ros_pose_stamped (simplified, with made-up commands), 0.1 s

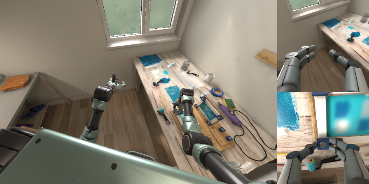R 560 -209 52, -4 -2 -100, -87 -49 4, 26, tips 0 -21 145, 12 22 146, -12 22 146. L 559 273 295, 87 5 -49, -3 -99 -17, 34, tips 0 26 145, 12 -25 146, -12 -25 146. Base. Head 14 52. Camera 125 19 787, 60 15 -79, 24 -97 0
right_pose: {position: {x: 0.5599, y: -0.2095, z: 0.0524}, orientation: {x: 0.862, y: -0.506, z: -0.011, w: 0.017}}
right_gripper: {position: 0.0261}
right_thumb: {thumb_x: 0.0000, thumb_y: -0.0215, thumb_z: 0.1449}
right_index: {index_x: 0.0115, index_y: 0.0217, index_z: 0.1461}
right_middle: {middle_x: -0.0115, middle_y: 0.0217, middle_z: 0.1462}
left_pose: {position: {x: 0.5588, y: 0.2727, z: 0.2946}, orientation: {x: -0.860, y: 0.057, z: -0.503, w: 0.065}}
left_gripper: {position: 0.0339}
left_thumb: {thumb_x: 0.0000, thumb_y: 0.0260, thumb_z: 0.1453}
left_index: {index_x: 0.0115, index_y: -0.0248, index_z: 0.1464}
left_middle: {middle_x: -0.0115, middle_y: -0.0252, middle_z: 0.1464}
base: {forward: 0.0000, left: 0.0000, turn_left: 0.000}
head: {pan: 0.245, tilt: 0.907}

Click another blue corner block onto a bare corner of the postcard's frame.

right_pose: {position: {x: 0.5600, y: -0.2094, z: 0.0503}, orientation: {x: 0.863, y: -0.506, z: -0.010, w: 0.015}}
right_gripper: {position: 0.0131}
right_thumb: {thumb_x: 0.0000, thumb_y: -0.0225, thumb_z: 0.1449}
right_index: {index_x: 0.0115, index_y: 0.0227, index_z: 0.1461}
right_middle: {middle_x: -0.0115, middle_y: 0.0227, middle_z: 0.1462}
left_pose: {position: {x: 0.5589, y: 0.2725, z: 0.2947}, orientation: {x: -0.860, y: 0.057, z: -0.502, w: 0.065}}
left_gripper: {position: 0.0342}
left_thumb: {thumb_x: 0.0000, thumb_y: 0.0263, thumb_z: 0.1452}
left_index: {index_x: 0.0115, index_y: -0.0255, index_z: 0.1464}
left_middle: {middle_x: -0.0115, middle_y: -0.0255, middle_z: 0.1469}
base: {forward: 0.0001, left: 0.0000, turn_left: 0.000}
